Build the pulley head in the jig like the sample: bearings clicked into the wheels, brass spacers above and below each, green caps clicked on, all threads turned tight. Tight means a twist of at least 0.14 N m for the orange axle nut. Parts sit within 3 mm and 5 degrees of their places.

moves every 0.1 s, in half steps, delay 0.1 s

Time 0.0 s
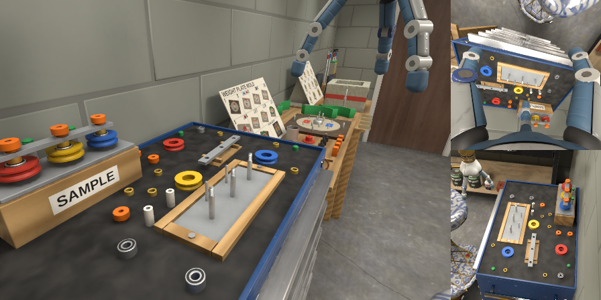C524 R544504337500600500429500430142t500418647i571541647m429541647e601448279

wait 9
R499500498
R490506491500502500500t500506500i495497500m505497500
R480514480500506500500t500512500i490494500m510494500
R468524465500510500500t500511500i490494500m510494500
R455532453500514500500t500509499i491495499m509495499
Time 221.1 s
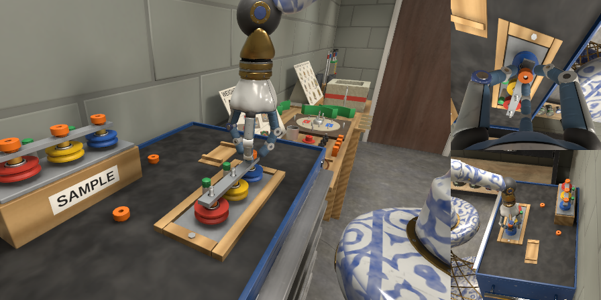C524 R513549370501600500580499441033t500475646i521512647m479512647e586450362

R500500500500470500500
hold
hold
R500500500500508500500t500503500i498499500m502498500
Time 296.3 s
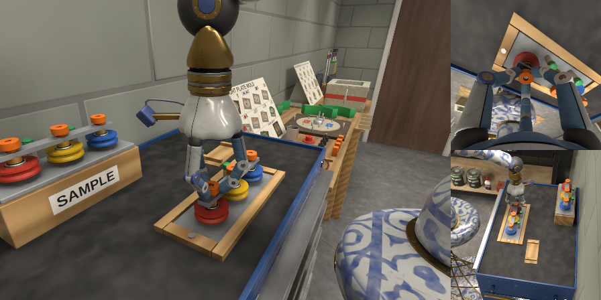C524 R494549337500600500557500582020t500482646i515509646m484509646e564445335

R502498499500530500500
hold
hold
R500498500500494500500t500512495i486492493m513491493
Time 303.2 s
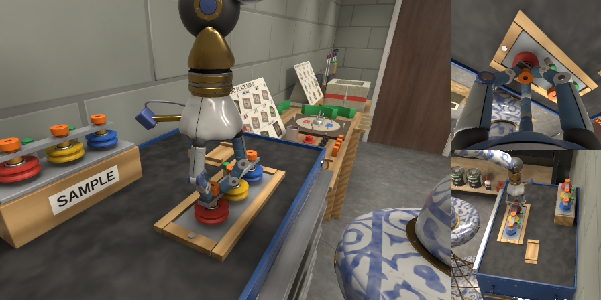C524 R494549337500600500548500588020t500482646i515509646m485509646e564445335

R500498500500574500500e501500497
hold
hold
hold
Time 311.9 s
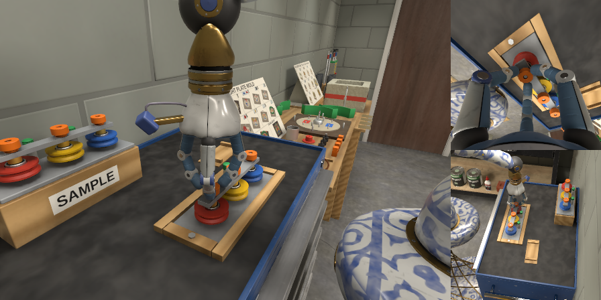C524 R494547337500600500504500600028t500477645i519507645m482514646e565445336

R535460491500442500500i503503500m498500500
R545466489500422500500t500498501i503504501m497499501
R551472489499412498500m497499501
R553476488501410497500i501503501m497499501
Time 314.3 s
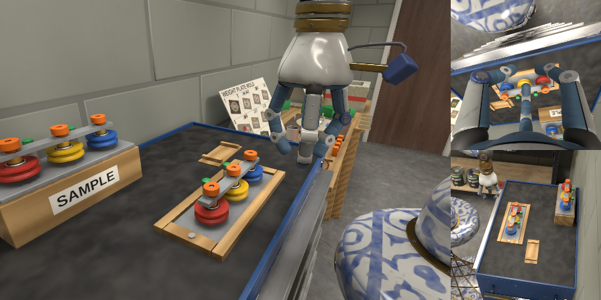C524 R526529330500600499404500472036t500474647i523513647m478513647e599441306

done
